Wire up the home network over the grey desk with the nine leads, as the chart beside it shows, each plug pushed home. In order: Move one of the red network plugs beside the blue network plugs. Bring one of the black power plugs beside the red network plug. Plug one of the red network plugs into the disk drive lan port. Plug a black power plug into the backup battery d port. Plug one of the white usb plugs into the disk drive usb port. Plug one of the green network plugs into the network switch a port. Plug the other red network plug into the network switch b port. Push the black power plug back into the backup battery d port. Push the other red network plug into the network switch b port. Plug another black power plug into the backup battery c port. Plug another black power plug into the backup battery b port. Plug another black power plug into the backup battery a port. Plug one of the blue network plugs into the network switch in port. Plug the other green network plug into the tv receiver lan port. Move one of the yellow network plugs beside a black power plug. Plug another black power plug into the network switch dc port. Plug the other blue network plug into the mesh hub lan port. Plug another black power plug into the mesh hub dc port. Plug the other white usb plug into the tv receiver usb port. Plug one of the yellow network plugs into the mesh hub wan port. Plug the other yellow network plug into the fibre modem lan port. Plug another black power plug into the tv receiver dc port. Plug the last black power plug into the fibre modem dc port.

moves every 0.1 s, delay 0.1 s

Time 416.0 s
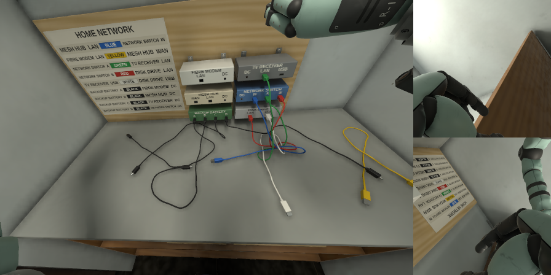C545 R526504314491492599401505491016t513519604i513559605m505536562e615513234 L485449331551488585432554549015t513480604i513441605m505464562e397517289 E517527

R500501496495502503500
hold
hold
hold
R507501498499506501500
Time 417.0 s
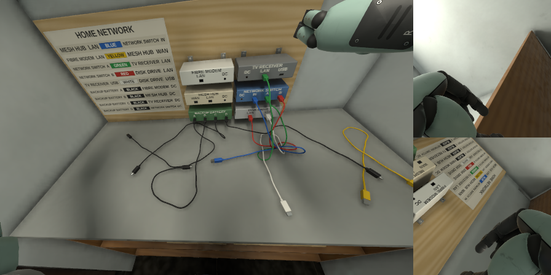C544 R541511311529508596405492529016t513519604i513559605m505536562e616514231 L485449331551488585432554549015t513480604i513441605m505464562e397517290 E517527

R551517497495534507500
R551517497495534508500
R551516498495534508500
R551516498496534508500
R552517498497534508500e496498507
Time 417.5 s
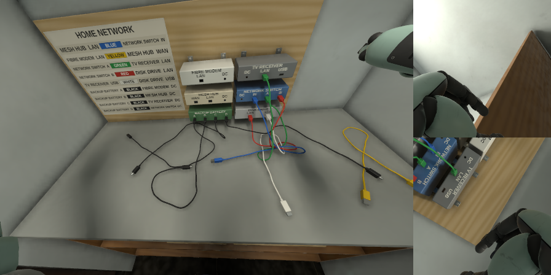C544 R571522310577524560442485580016t513519604i513559605m505536562e616514230 L485449331551488585432554549015t513480604i513441605m505464562e397517290 E517527

R552517499497534509500
R551517499497533509500
R549520499497533509500
R542527500498533509500
R534534501499533510500
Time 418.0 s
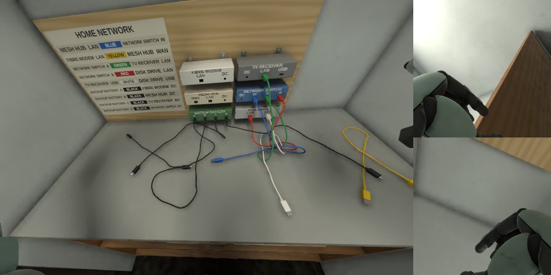C544 R600534308591541503503485599016t513519604i513559605m505536562e615514234 L485449331551488585432554549015t513480604i513441605m505464562e397517290 E517527

R524542501500533510500
R517548501501532510500
R513551501501532510500
R511553501502531510500
R510553501503531510500
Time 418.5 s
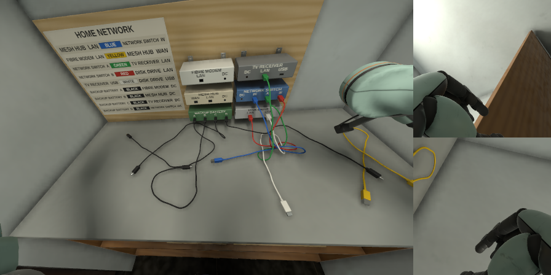C545 R611561307567557453562491578016t513519604i513559605m505536562e607515247 L485449331551488585432554549015t513480604i513441605m505464562e397517289 E517527

R511553500504530510500
R509550500504525509500
R507544499504519507500
R504533498503510504500
R501521498
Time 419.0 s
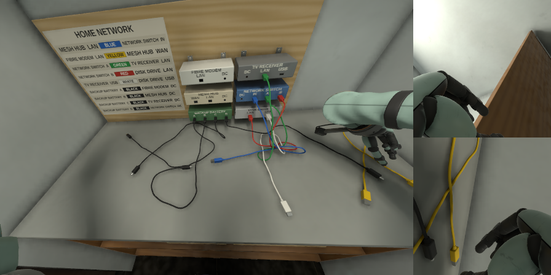C545 R614589307529568433592500540016t513519604i513559605m505536562e600526260 L485449331551488585432554549015t513480604i513441605m505464562e397516289 E517527

R499509499
R500501499
R500499499500500500500
hold
hold
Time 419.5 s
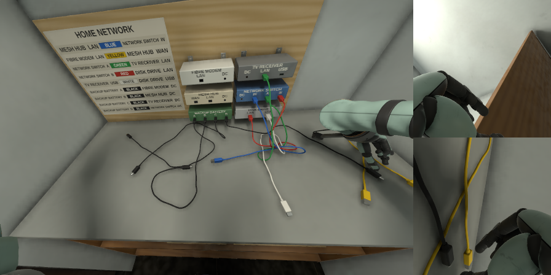C545 R614593307529568433592500539016t513519604i513559605m505536562e600530262 L485449331551488585432554549015t513480604i513441605m505464562e397517289 E517527

R501508497500499500500
R502518496500498500500
R501519498
R500514499e501516502
R500507498
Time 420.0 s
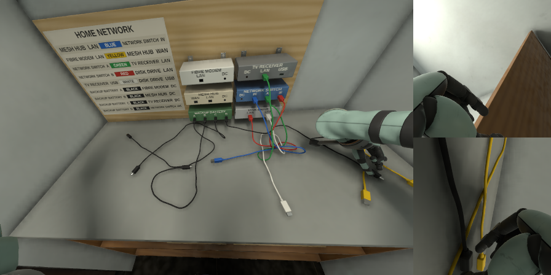C545 R615600307530568433591500541016t513519604i513559605m505536562e601534262 L485449331551488585432554549015t513480604i513441605m505464562e397517289 E517527

R500501498
hold
hold
hold
Ri499500500
Rt500505500i500495500
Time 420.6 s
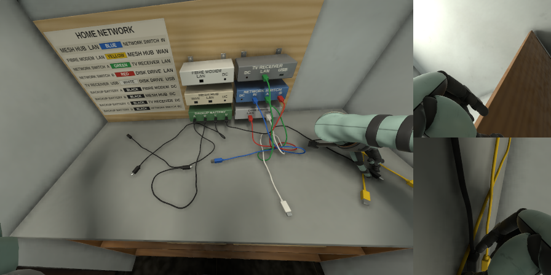C544 R615602307530568433591500541016t513519604i513559605m505536562e601536263 L485449331551488585432554549015t513480604i513441605m505464562e397517289 E517527

R500499499500499500500
Ri500494500
R500499498t500504500i500494500
Ri500494500
Rt500503501i501493500
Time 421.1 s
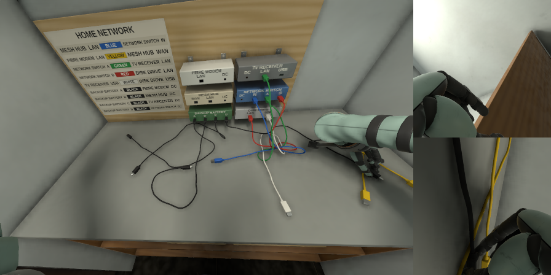C544 R615602307530568433591500541008t512524604i513553606m505536562e601536262 L485449331551488585432554549015t513480604i513441605m505464562e397517289 E517527

Rt500503500i501492499
Rt500504500i501492499
R499494499t500506500i501492499
R497484500t501504499i501494498
R494472501500497501500t501508497i502491496m500500498
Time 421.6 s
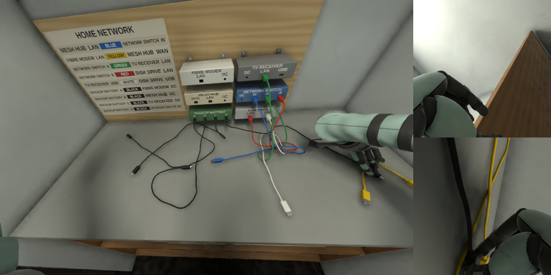C544 R614600307530568433591500541003t512527605i513548607m505536562e601535262 L485449331551488585432554549015t513480604i513441605m505464562e397517289 E517527

R492462502500492502500t501506497i501494497m500500497
R491457502500486503500
R490455502499481504500t501507498m500500497
R490455502498479504500i501493498
R491456502497479504500t500508498i501492497m500500497
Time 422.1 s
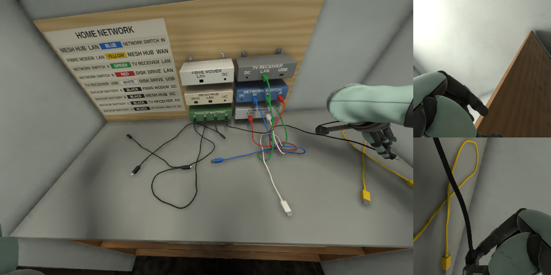C544 R610579309542570442578505563002t513527604i513548606m505536558e604524256 L485449331551488585432554549015t513480604i513441605m505464562e397517289 E517527

R491456502497478504500t501509498i502490497
R491455502497478503500t501510497i502490496m500500497e510494484
R491455502496478503500t501512497i502489496e508497488
R491456502496478503500m500500498
R489458502496479502500m500501498
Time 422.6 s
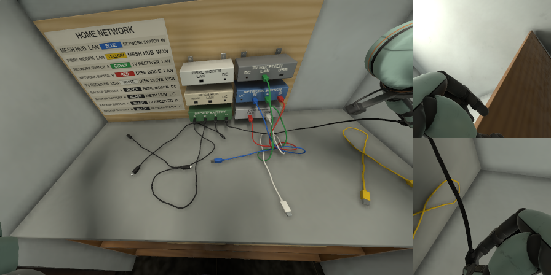C544 R605555311559570460543514589002t513528604i514547606m505536555e610518246 L485450331551488585432554549015t513480604i513441605m505464562e397517289 E517527

R486462503495479502500
R481468505495478502500
R475476507495477501500
R468486509495478500500
R462493511495478500500
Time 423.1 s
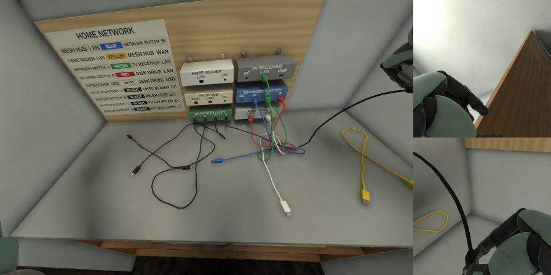C544 R595538316570569482502523597002t513528605i514548606m505537553e610515244 L485450331551488585432554549015t513480604i513441605m505464562e397517290 E517527

R459497513495478500500
R458498513496478499500
R458499512496478499500
R459500512495477499500
R459499513496477498500
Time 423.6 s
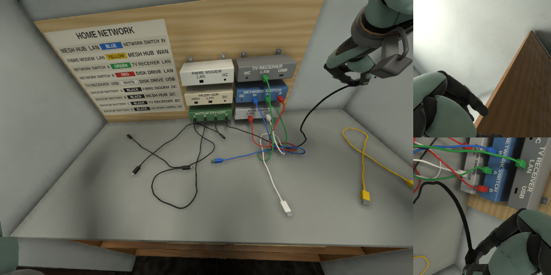C544 R572537324574567506462533587002t513528605i514548606m505537553e603516253 L485450331551488585432554549015t513480604i513441605m505464562e397517289 E517527

R459499513496478497500
R459499512496477497500
R459499512497477497500
R462502512498478496500
R465507511498477495500
